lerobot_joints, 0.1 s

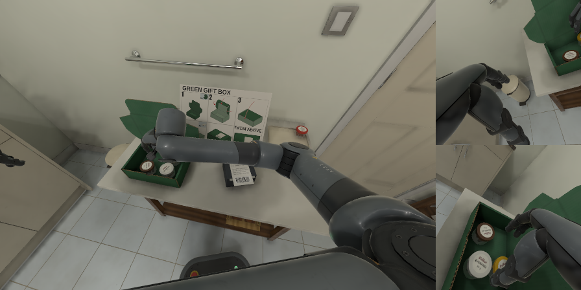R joints 58 22 -62 107 37 -72 36, 505 162 145, 9 1 -100, 61 79 6, 82, tips 17 -3 124, 28 96 125, 6 96 124, -13 40 66. L joints -21 53 55 135 76 -97 9, 361 487 268, 0 0 -100, -100 0 0, 96, tips 17 13 122, 29 -106 123, 6 -107 125, -13 -40 67. Torso joints 585. Base. Head -8 48. Camera 128 -11 579, 66 -9 -74, -14 -99 0
{"right_j1.pos": 58.3, "right_j2.pos": 21.6, "right_j3.pos": -61.9, "right_j4.pos": 107.3, "right_j5.pos": 37.5, "right_j6.pos": -71.6, "right_j7.pos": 35.7, "right_grip.pos": 85, "right_thumb_x.pos": 16.7, "right_thumb_y.pos": -2.5, "right_thumb_z.pos": 123.6, "right_index_x.pos": 28.0, "right_index_y.pos": 95.6, "right_index_z.pos": 124.6, "right_middle_x.pos": 5.6, "right_middle_y.pos": 95.8, "right_middle_z.pos": 124.4, "right_ring_x.pos": -13.1, "right_ring_y.pos": 39.9, "right_ring_z.pos": 66.5, "left_j1.pos": -21.0, "left_j2.pos": 53.0, "left_j3.pos": 55.1, "left_j4.pos": 134.7, "left_j5.pos": 75.7, "left_j6.pos": -97.3, "left_j7.pos": 8.7, "left_grip.pos": 100, "left_thumb_x.pos": 16.8, "left_thumb_y.pos": 13.0, "left_thumb_z.pos": 121.8, "left_index_x.pos": 29.1, "left_index_y.pos": -106.0, "left_index_z.pos": 123.5, "left_middle_x.pos": 5.6, "left_middle_y.pos": -106.9, "left_middle_z.pos": 124.6, "left_ring_x.pos": -13.1, "left_ring_y.pos": -40.1, "left_ring_z.pos": 66.9, "t1.pos": 585.3, "forward.pos": 0.0, "left.pos": 0.0, "turn_left.pos": 0.0, "pan.pos": -8.0, "tilt.pos": 47.9}

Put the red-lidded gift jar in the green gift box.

{"right_j1.pos": 54.7, "right_j2.pos": 30.1, "right_j3.pos": -57.5, "right_j4.pos": 116.9, "right_j5.pos": 42.0, "right_j6.pos": -73.6, "right_j7.pos": 33.6, "right_grip.pos": 85, "right_thumb_x.pos": 16.9, "right_thumb_y.pos": -3.0, "right_thumb_z.pos": 123.5, "right_index_x.pos": 28.3, "right_index_y.pos": 95.7, "right_index_z.pos": 124.5, "right_middle_x.pos": 5.6, "right_middle_y.pos": 96.0, "right_middle_z.pos": 124.4, "right_ring_x.pos": -13.3, "right_ring_y.pos": 40.2, "right_ring_z.pos": 65.9, "left_j1.pos": -21.0, "left_j2.pos": 53.0, "left_j3.pos": 55.0, "left_j4.pos": 134.7, "left_j5.pos": 75.5, "left_j6.pos": -97.2, "left_j7.pos": 8.7, "left_grip.pos": 100, "left_thumb_x.pos": 16.9, "left_thumb_y.pos": 12.6, "left_thumb_z.pos": 122.0, "left_index_x.pos": 29.1, "left_index_y.pos": -106.0, "left_index_z.pos": 123.5, "left_middle_x.pos": 5.6, "left_middle_y.pos": -106.9, "left_middle_z.pos": 124.6, "left_ring_x.pos": -13.0, "left_ring_y.pos": -40.1, "left_ring_z.pos": 66.8, "t1.pos": 585.7, "forward.pos": 0.1, "left.pos": 0.0, "turn_left.pos": 0.0, "pan.pos": -8.0, "tilt.pos": 47.9}
